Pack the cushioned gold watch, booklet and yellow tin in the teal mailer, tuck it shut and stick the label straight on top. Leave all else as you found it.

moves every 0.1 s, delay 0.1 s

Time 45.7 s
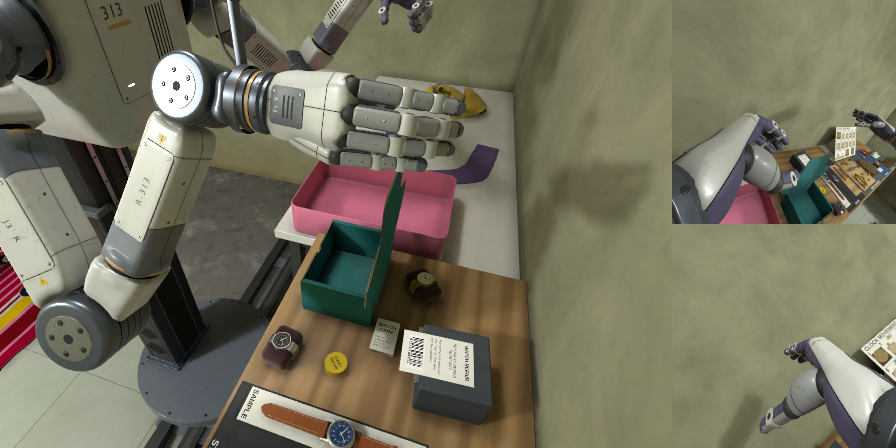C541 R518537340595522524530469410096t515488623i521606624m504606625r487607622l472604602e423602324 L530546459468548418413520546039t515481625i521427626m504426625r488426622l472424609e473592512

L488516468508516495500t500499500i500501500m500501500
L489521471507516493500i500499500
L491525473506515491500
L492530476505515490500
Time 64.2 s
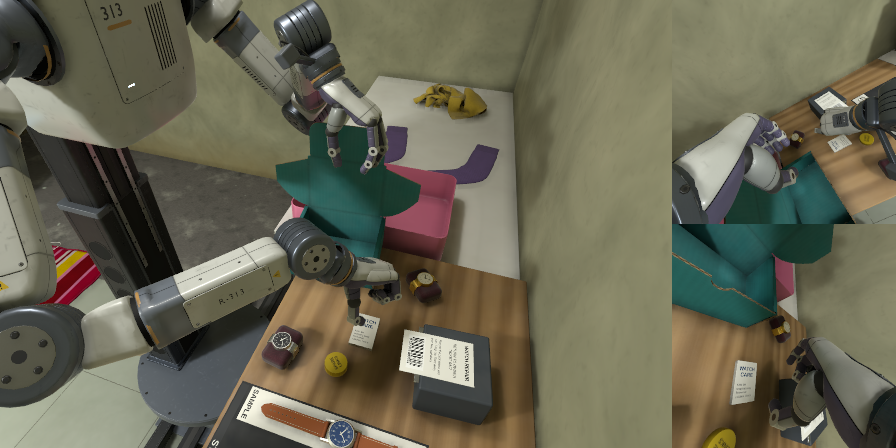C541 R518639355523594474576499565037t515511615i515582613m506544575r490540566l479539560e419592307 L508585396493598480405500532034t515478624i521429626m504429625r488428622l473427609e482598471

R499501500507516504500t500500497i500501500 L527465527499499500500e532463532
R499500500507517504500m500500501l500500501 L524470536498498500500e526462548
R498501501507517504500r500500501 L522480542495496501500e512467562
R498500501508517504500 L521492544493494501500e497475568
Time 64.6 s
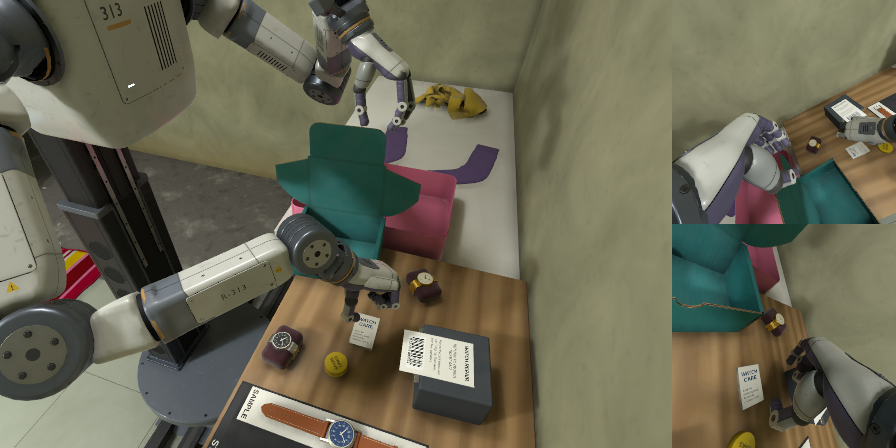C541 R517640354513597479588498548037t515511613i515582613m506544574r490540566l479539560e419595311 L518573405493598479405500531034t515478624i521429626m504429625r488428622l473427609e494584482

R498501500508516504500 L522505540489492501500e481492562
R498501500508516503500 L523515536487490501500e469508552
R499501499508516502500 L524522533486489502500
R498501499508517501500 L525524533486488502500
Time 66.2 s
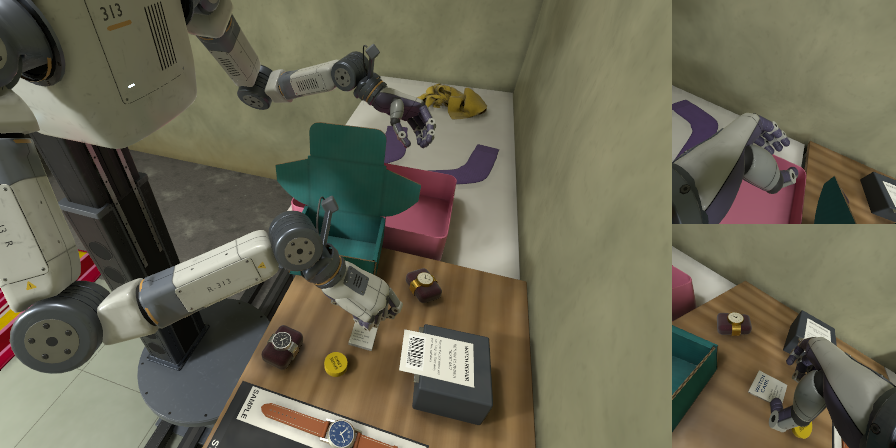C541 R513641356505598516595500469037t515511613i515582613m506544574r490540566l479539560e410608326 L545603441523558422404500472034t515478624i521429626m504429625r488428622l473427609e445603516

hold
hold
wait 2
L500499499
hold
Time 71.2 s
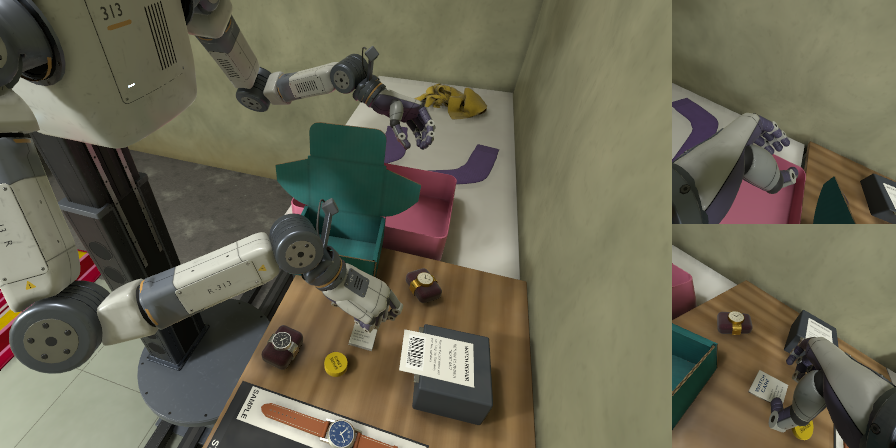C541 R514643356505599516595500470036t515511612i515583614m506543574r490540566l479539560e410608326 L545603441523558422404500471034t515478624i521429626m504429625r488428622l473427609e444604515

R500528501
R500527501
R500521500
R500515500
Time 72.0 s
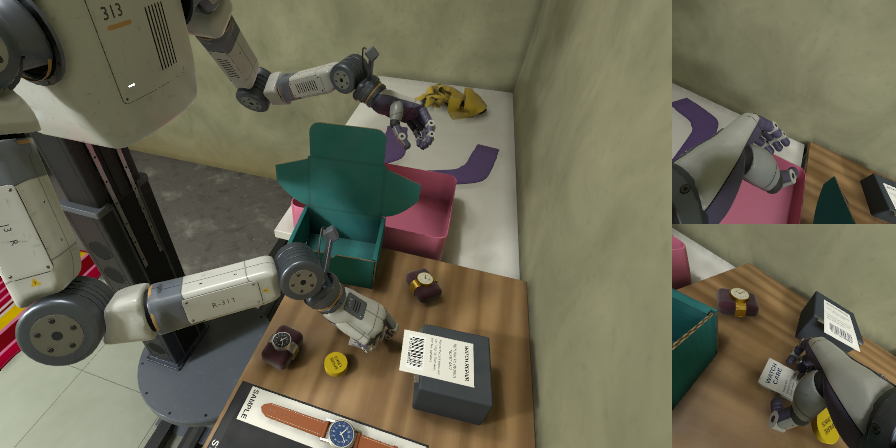C541 R514658356505598516595500469036t515511612i515583614m506543574r490540566l479539560e408610330 L545603441523558422404500471034t515478624i521429626m504429625r488428622l473427609e445604515

hold
Rt502512494i502488494
R500501500
R500502500t501510495i501490495
R500504500t500502498i500498498
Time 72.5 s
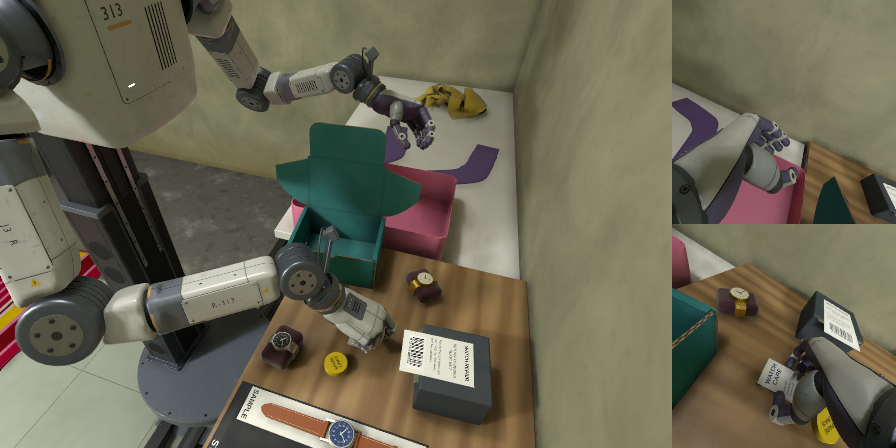C541 R514658356506599516595500469024t517520608i517574609m506543574r490540566l479539560e408610330 L545603441523558422404500471034t515478624i521429626m504429625r488428622l473427609e444604515

R500504500t500505498i501495498m500500498r500500498l500500498
R500504501t500508498i501493497m500500497r500500497l501500497
R500504501m500500497
R500505501t500508498m500500497r500500497l501501497
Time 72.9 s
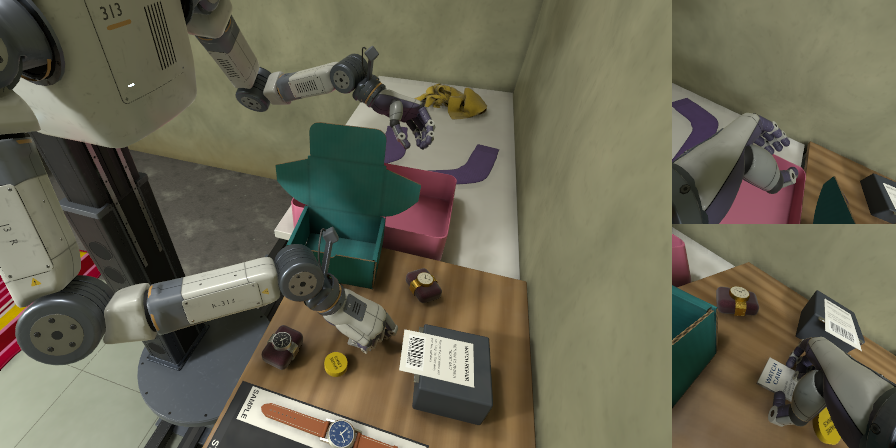C541 R514658356506598516595499469024t517519607i516574608m506544572r490540564l479539558e408610330 L545603441523558422404500471034t515478624i521429626m504429625r488428622l473427609e445604515

Rm500500497r500500497
R500504500
R500500500m500500497r500500497l500500498
R500495500
R500483500m500500497r500500497l500500498
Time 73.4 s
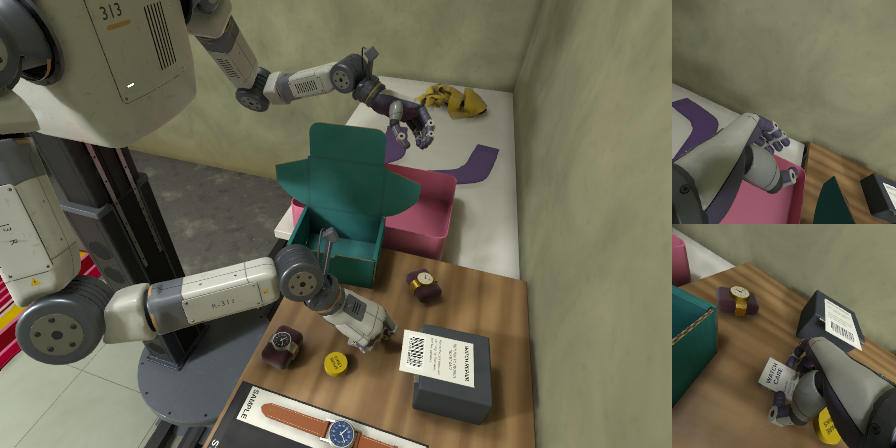C541 R514658356506598516595499469025t517519606i516574607m506544569r491540561l479540555e408610330 L544603441523558422404500471034t515478624i521429626m504429625r488428622l473427609e444604515

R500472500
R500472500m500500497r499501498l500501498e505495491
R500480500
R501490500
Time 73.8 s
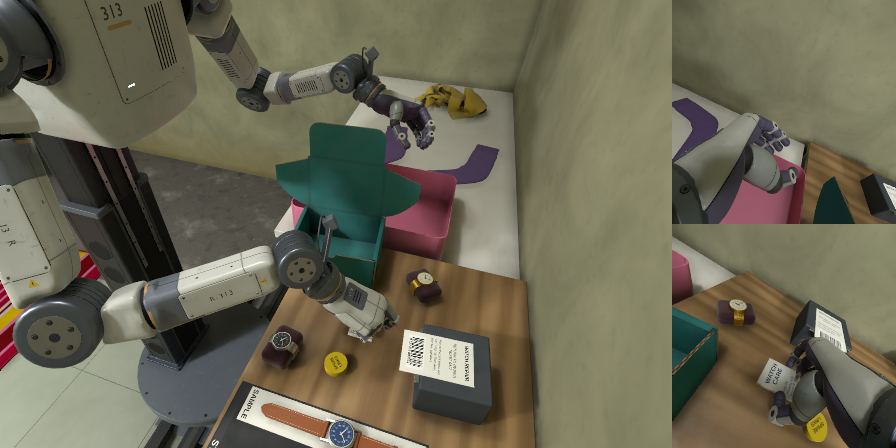C541 R514650356506599516595500469024t517519607i516574607m506544565r490540558l479540552e409609328 L545603441523558422404500471034t515478624i521429626m504429625r488428622l473427609e445604515

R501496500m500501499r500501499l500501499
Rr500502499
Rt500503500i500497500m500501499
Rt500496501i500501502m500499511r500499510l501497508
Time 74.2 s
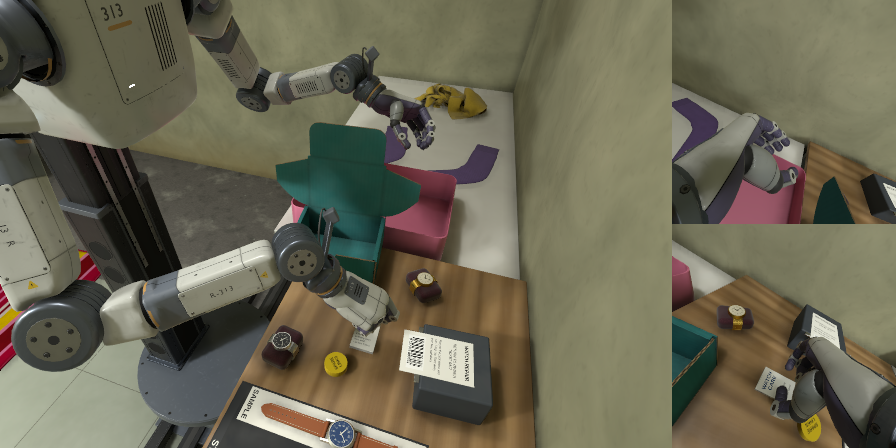C541 R514647356505599516595500469014t517527605i518567605m506544563r490542556l478542551e410609327 L545603441523558422404500471034t515478624i521429626m504429625r488428622l473427609e445604515

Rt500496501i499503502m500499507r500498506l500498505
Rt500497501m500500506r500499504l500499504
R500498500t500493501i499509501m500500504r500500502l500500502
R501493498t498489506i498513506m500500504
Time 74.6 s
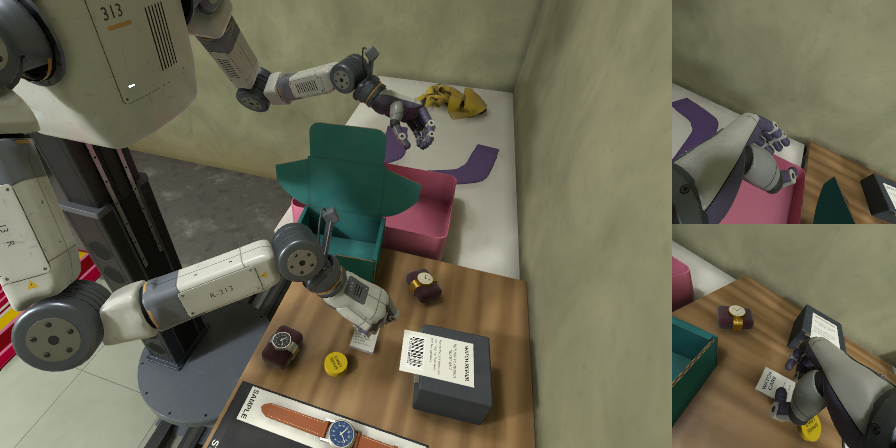C541 R514647356505599516595500469017t517524606i517569607m506544570r490540563l478540556e410609327 L545603441523558422404500471034t515478624i521429626m504429625r488428622l473427609e445604515

R501488496t498489506
R501487496r500500502l500500501
R501489497l500500501
R501493498
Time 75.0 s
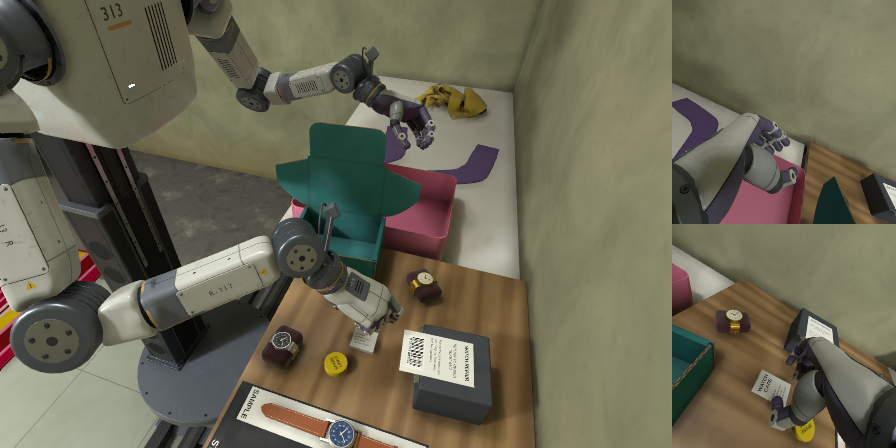C541 R514643355506598516595500469035t515513612i515582613m506544574r490540565l478539558e410608326 L545603441523558422404500471034t515478624i521429626m504429625r488428622l473427609e445604515

Rt500499500
hold
hold
R500507500
R501515500
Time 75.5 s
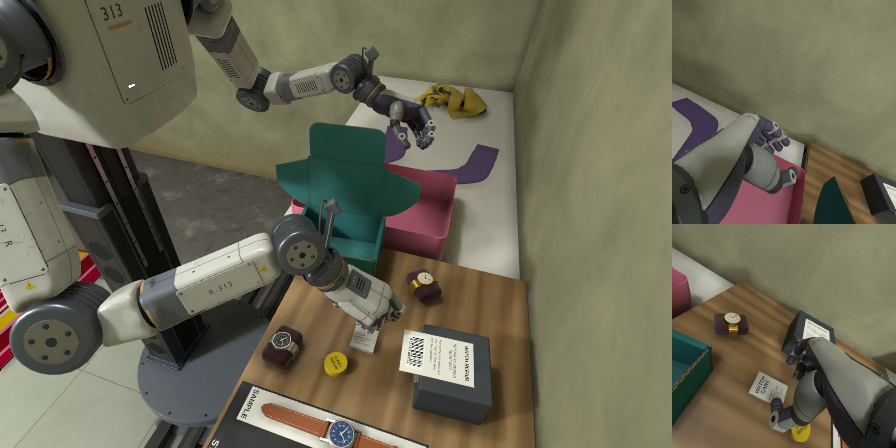C541 R514641354505598516595500469036t515511612i515582613m506544574r490540566l478539559e411607325 L545603441523558422404500471034t515478624i521429626m504429625r488428622l473427609e445604515

R500524501500501500500
R501529501
R500528501501501500500
R500522500
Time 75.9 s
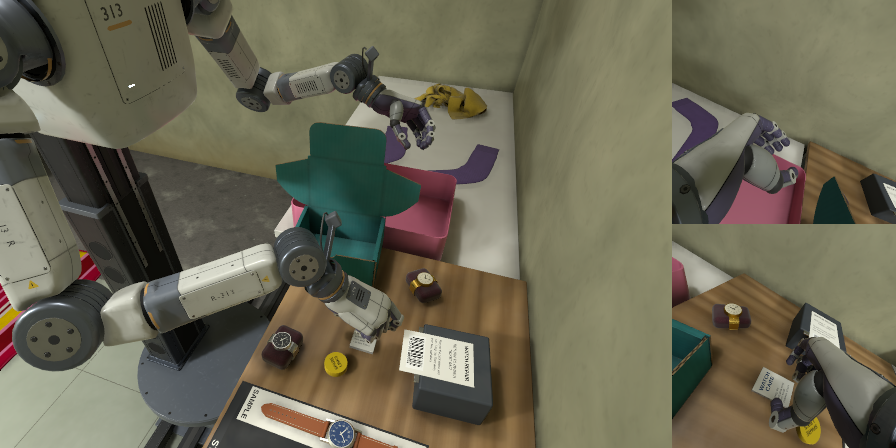C541 R515650354505599516595500468036t515511612i515582613m506544574r490540566l478539559e410609328 L545603441523558422404500471034t515478624i521429626m504429625r488428622l473427609e445604515

R500515500
R500511500
R500506500
hold
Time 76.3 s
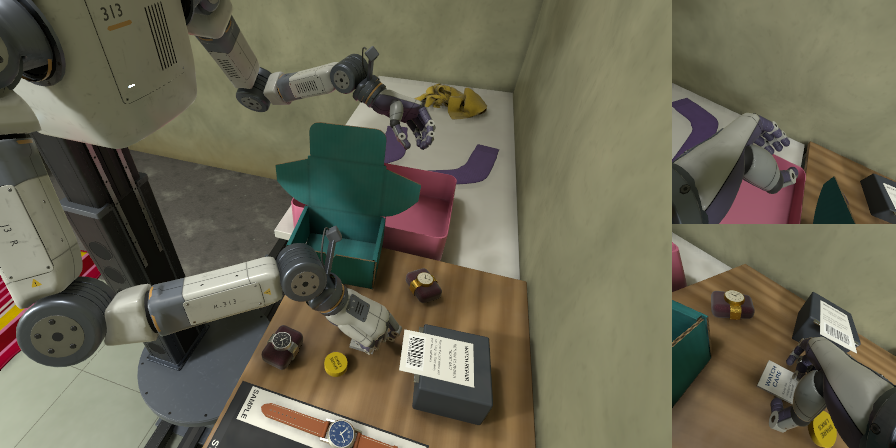C541 R515657354506598517595500468036t515511612i515582613m506544574r490540566l478539559e409610330 L545603441523558422404500471034t515478624i521429626m504429625r488428622l473427609e445604515

hold
hold
Rt502512494i502489494
R500501499
R500503500499500500500t501510495i501490495
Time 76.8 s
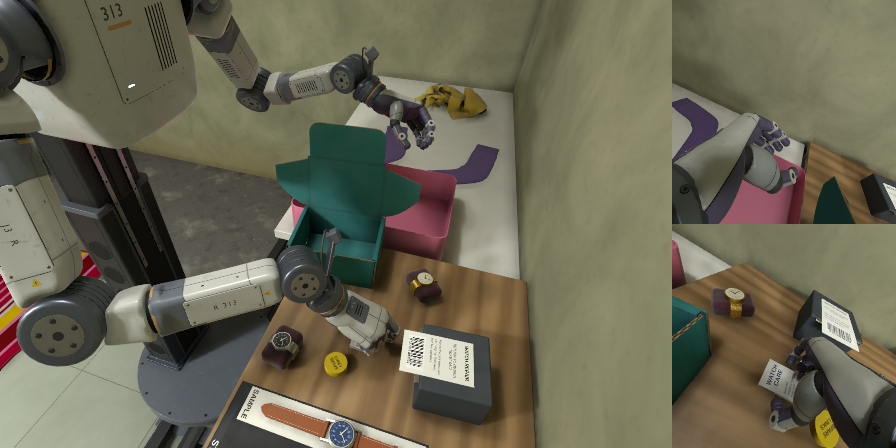C541 R515658354506598517595500468032t515514611i515579612m506544574r490540566l478539559e409610330 L545603441523558422404500471034t515478624i521429626m504429625r488428622l473427609e445604515

R500504500t500501498i500498498
R500505500t500504498i501496498m500500498r500500498l501500499
R500506500t500507498i501494498m500500497r500500497l501500497
Ri501493498m500500497
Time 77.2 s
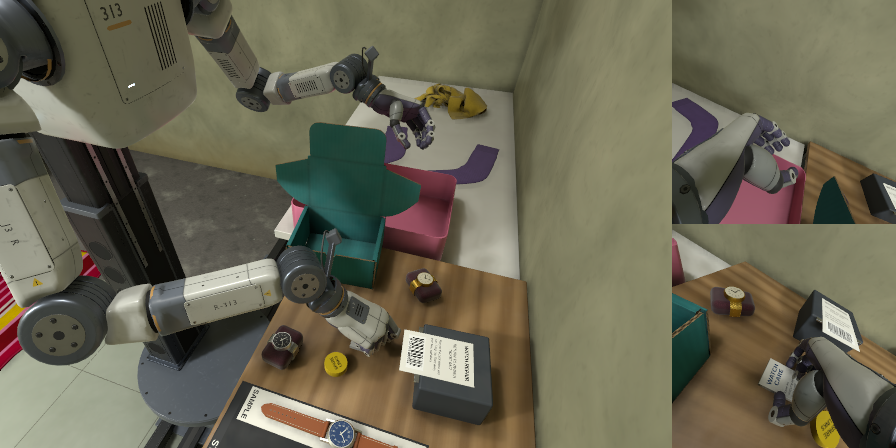C541 R515658354506598516595499468025t517519607i517574607m506544574r490540566l478539559e409610330 L545603441523558422404500471034t515478624i521429626m504429625r488428622l473427609e445604515

R499505500m500500497r500500497l501500497
Rm500500497r500500497
Rm500500497l500500498
R499502500m500500497r500500497l500500498
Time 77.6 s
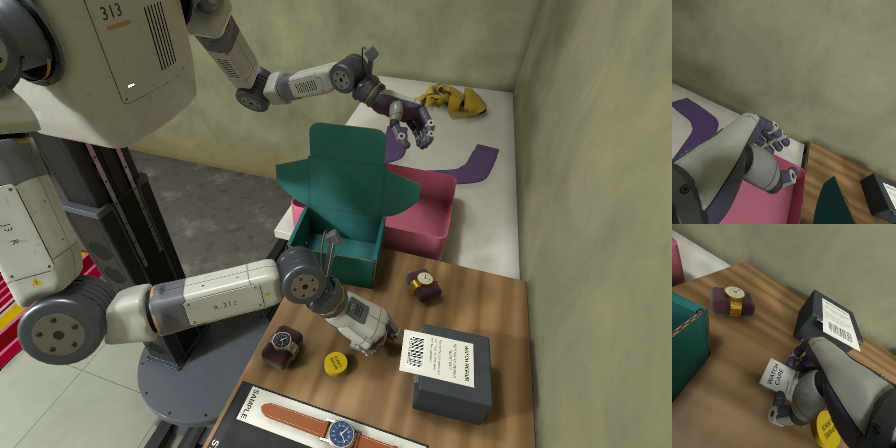C541 R515659354506598516595499468025t517519606i517574607m506544570r490540562l479539555e409610330 L544603441523558422404500471034t515478624i521429626m504429625r488428622l473427609e445604515

R499496500
R500484500m500500497r500501497l500501498
R500473500
R500473500m500500497l500501498
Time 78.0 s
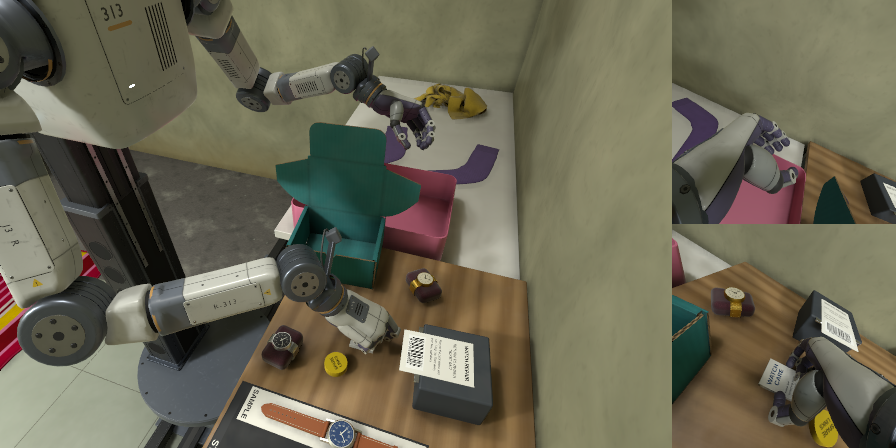C541 R515656354506598516595500468025t516519607i517574607m506544566r490540559l479540553e409610330 L545603441523558422404500471034t515478624i521429626m504429625r488428622l473427609e445604515

R500480500m500501498r499501498e504496494
R500489500e504497495
hold
R500500500m500501499r500502499l500501499
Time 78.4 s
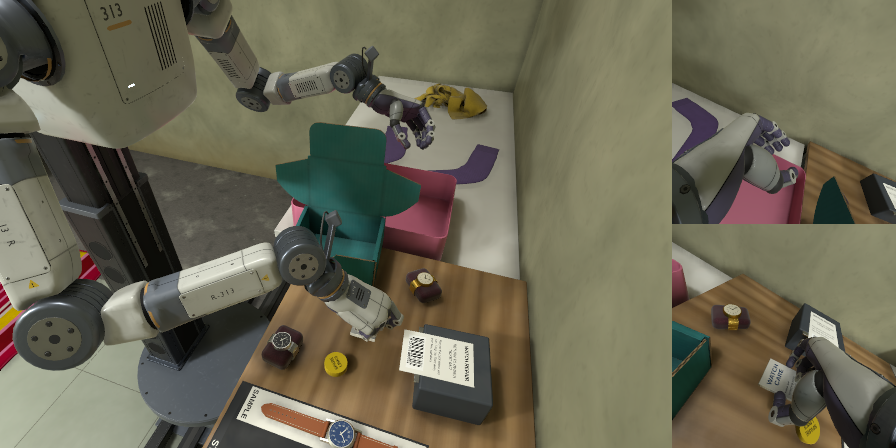C541 R515647354506599516595500468025t516519607i517574607m506544564r490541556l478541551e410609327 L545603441523558422404500471034t515478624i521429626m504429625r488428622l473427609e445604515

hold
R500498501
R499490504500498500500
R498480508500495500500
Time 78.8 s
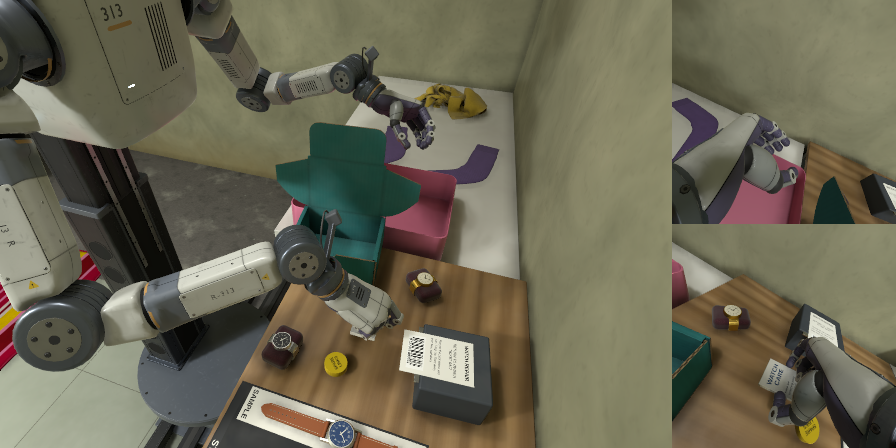C541 R515647354506599516595500468025t516519607i517574607m506545563r490543556l478542550e410609327 L545603441523558422404500471034t515478624i521429626m504429625r488428622l473427609e445604515

R496467513500492500500
R495458519500490500500
R493455525500488500500
R491460531500487501500
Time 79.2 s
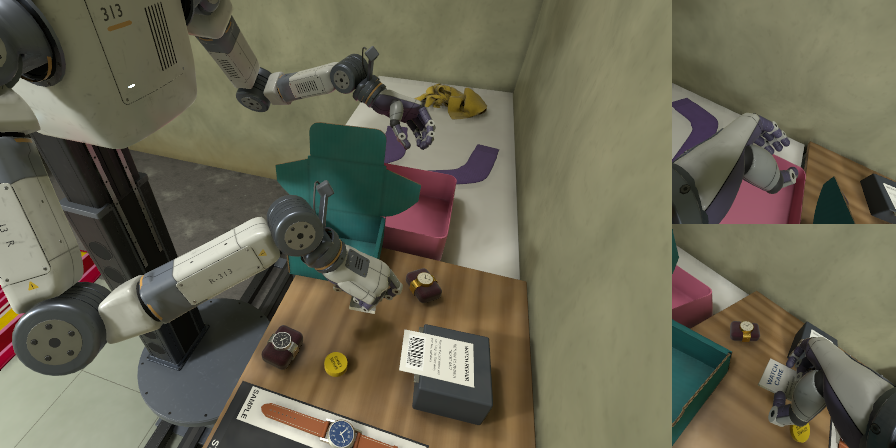C541 R513635360504599517597499477025t516519607i517574607m506545563r490543556l478542550e413607325 L545603441523558422404500471034t515478624i521429626m504429625r488428622l473427609e445604515

R489469538500487501500
R488479544500487500500
R486489548500487500500
R486496550500487500500
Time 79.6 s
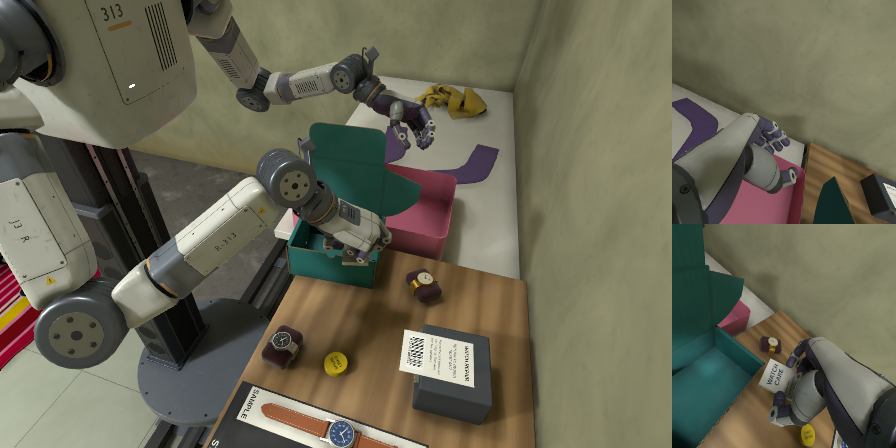C541 R509622375501599517600500495025t516519607i517574607m506545563r490543556l478542550e418606326 L545603441523558422404500471034t515478624i521429626m504429625r488428622l473427609e445604515

R486503550500488500500
R486508550501488501500e506504517
R487518545501488501500e502505515
R489526539500488500500
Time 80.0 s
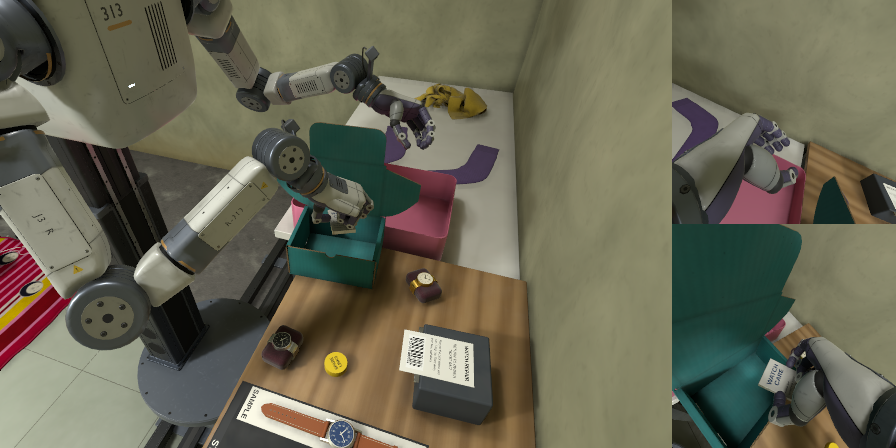C541 R502623398497599517599500516025t516519607i517574607m506545563r490543556l478542550e422608334 L545603441523558422404500471034t515478624i521429626m504429625r488428622l473427609e445604515

R491528530500491500500
R494521521501493500500
R497512510
hold
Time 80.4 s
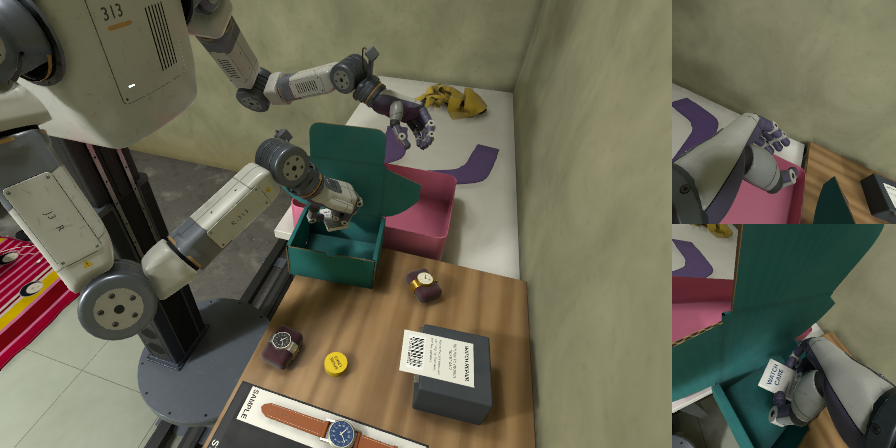C541 R499633409495599516596500528025t516519607i517574607m506545563r490543556l478542550e421610339 L545603441523558422404500471034t515478624i521429626m504429625r488428622l473427609e445604515

R500500500
R500500500
R500501500
R499505500
R498511500500499500500
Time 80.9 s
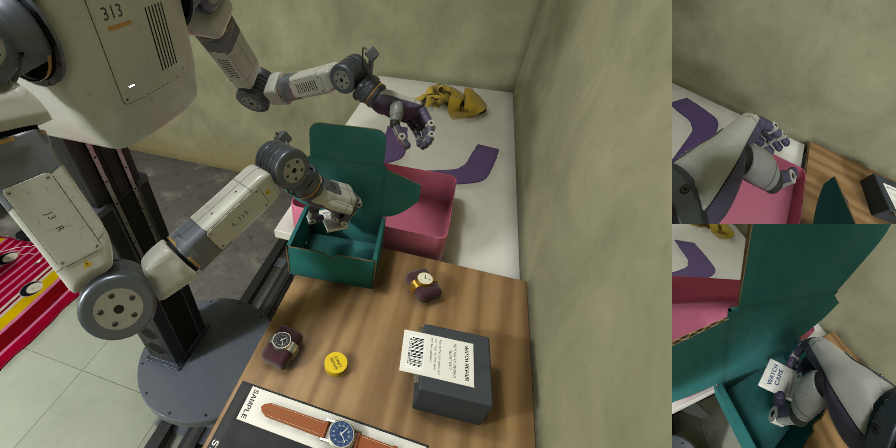C541 R498633409495598517596500528025t516519607i517574607m506545563r490543556l478542550e420610339 L545603441523558422404500471034t515478624i521429626m504429625r488428622l473427609e445604515

R498520500
R499527500
R500531500
R500531500
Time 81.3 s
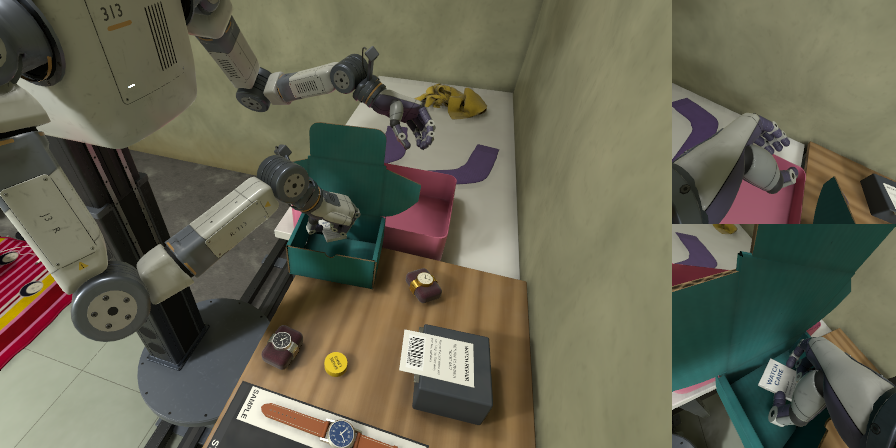C541 R498642409495598517596500529025t516519607i517574607m506545563r490543556l478542550e418611339 L545603441523558422404500471034t515478624i521429626m504429625r488428622l473427609e445604515

R499529500
R500524500
R500519499
R500514500t500505499i501495499
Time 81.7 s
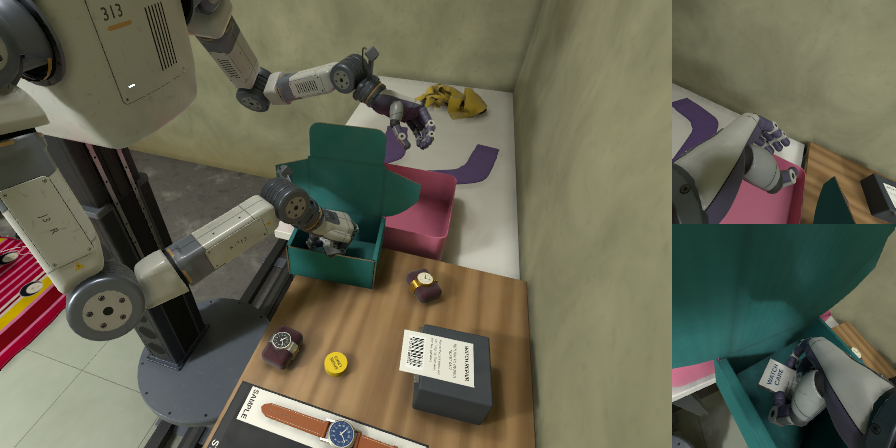C541 R498653410495598517596500529025t516519607i517574607m506545563r490543556l478542550e414612340 L545603441523558422404500471034t515478624i521429626m504429625r488428622l473427609e445604515

R500509500t500502500i500498500
R500505500t500499500i500501500
R500501500t499497501i499504500
Rt499494504i499506502
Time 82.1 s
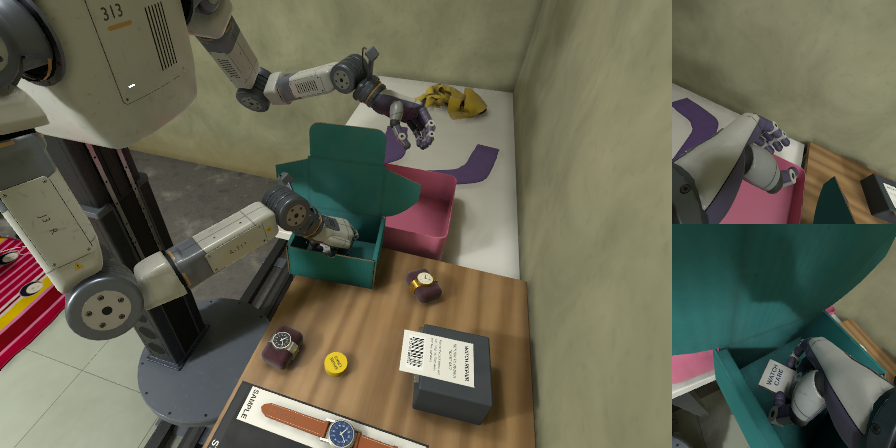C541 R498657409495598517596500529026t516519607i517574608m506545563r490543556l478542550e414613341 L545603441523558422404500471034t515478624i521429626m504429625r488428622l473427609e445604515

R500498500t499495503i499506503m500499505r500498504l500499503
R500498500m500498507r500499504
R500498500m500498507r500498507l501498506
Ri500500501m500500506r500499504l500499503
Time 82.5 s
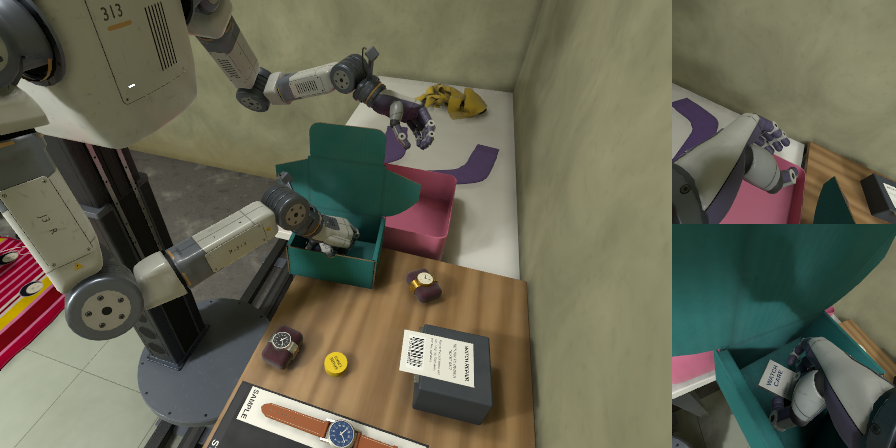C541 R498656409495598517596500529034t515513610i515580610m506544567r490542559l478541553e413613341 L545603441523558422404500471034t515478624i521429626m504429625r488428622l473427609e445604515

Rm500500505r500500504l501498503
Rr500500502l501499503
Rr500500502
Rr500500502
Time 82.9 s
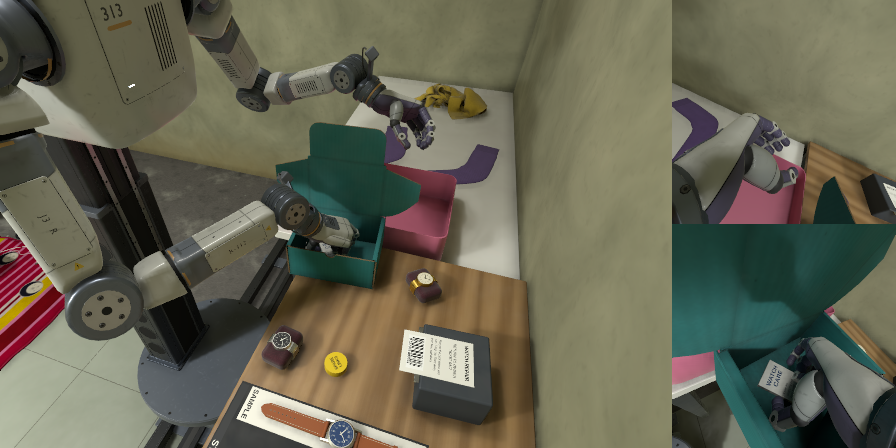C541 R498656409495598517596500529034t515513610i515581611m506543574r490541564l479539558e414613341 L545603441523558422404500471034t515478624i521429626m504429625r488428622l473427609e445604515

R500499500r500500502l500500501
R501496500r500499501
R501492500
R500484500
R500476500500500499500
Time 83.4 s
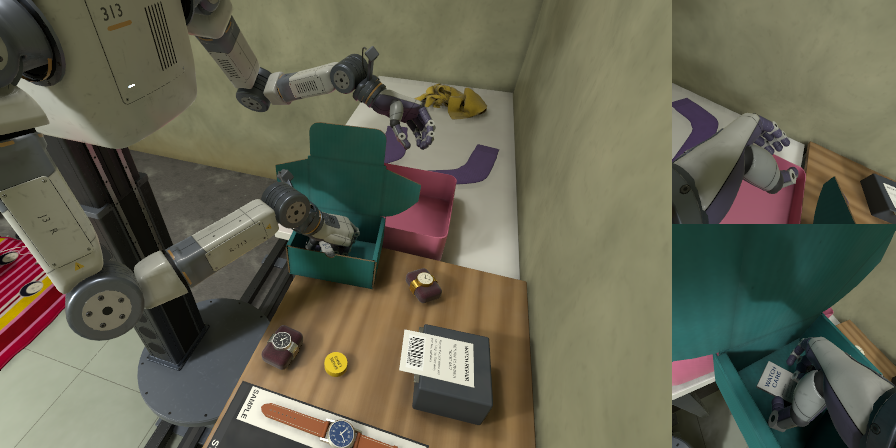C541 R498654409495598517596500529034t515513610i515580611m506543574r490540566l479539559e414613340 L545603441523558422404500471034t515478624i521429626m504429625r488428622l473427609e445604515

R500469500e508496495
R500466500
R500464500
R500465500
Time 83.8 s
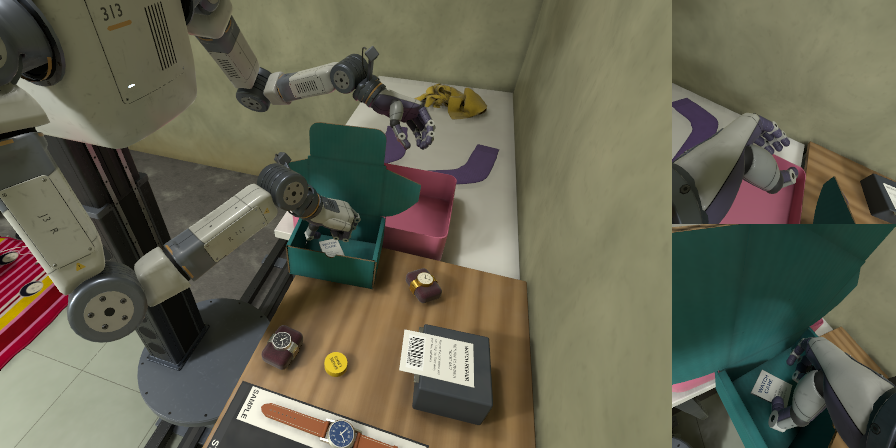C541 R498643409496599517596499529034t515513610i515580611m506543574r490540566l479538559e417611339 L545603441523558422404500471034t515478624i521429626m504429625r488428622l473427609e445604515

R500471500
R500479500
R500489500
hold
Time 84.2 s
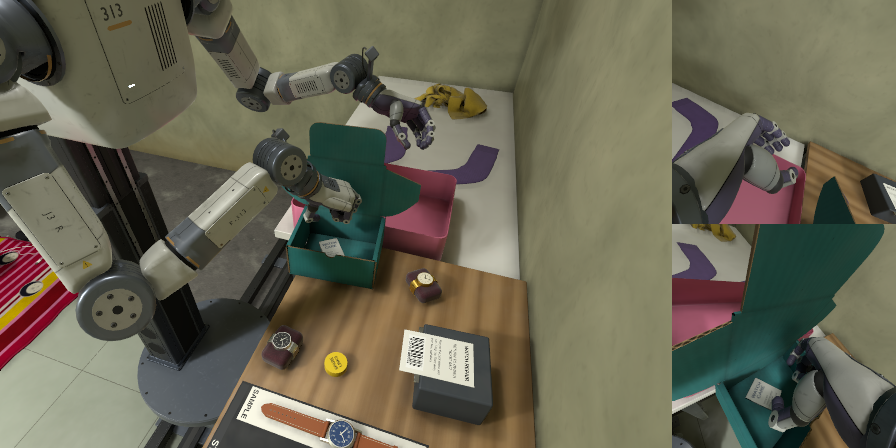C541 R498631409496599517596499529034t515513610i515580611m506543574r490540566l479539559e421610339 L545603441523558422404500471034t515478624i521429626m504429625r488428622l473427609e445604515

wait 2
Rt500499501i500501502
Rt501496507i499507508
Rt502488512i499516512
Rt500480512i500520510
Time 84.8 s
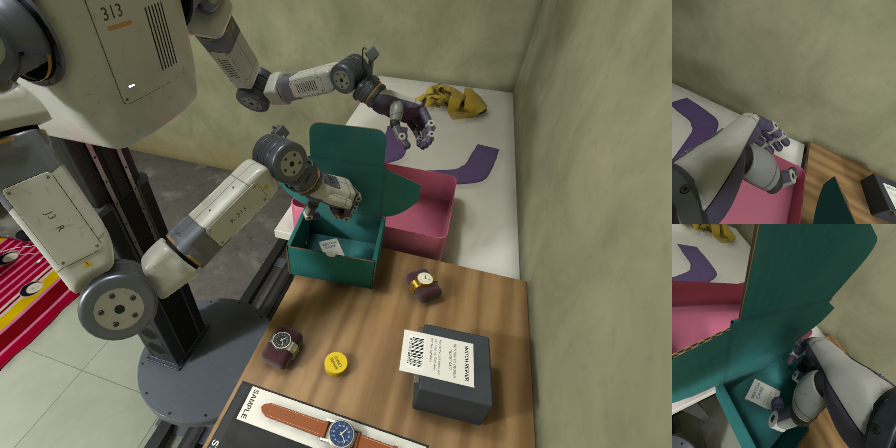C541 R498630409496599517596499529035t515512611i515581613m506543574r490540566l479539559e421610339 L545603441523558422404500471034t515478624i521429626m504429625r488428622l473427609e445604515

Rt497481506i501515504
Rt499488500
Rt500495499i501502500
hold
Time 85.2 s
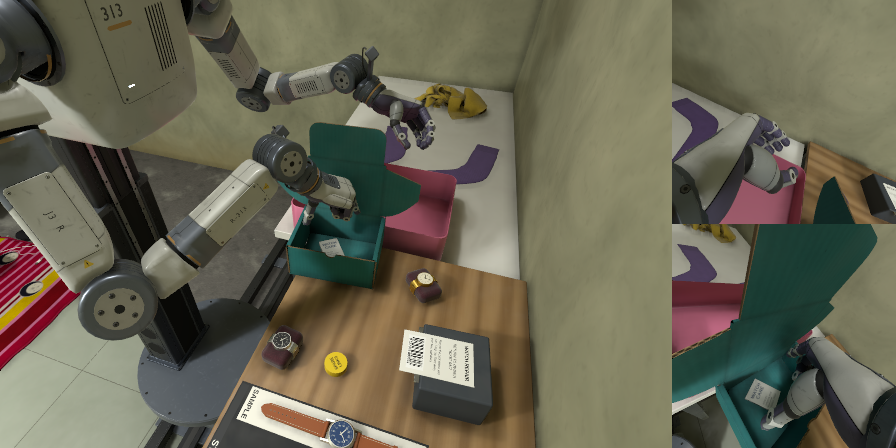C541 R498630409496599517596499529068t514490624i515603624m506543574r490540566l479538559e421610339 L545603441523558422404500471034t515478624i521429626m504429625r488428622l473427609e445604515

hold
hold
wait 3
R500492492497500499500t500506501i500494501
R500483482494499499500t500516501i500483501
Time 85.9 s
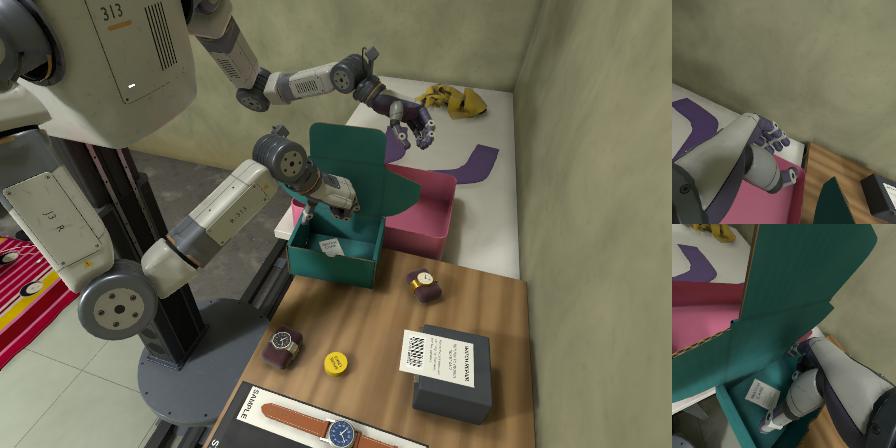C541 R498630409496599517596499529071t515488623i516605624m506543574r490540566l479538559e421610339 L545603441523558422404500471034t515478624i521429626m504429625r488428622l473427609e445604515

R501475470491498498500i499484501
R500473460488497497500t499512500i499486500
R500477452487496495500t500511500
R500486447487496495500t500507500i500494500
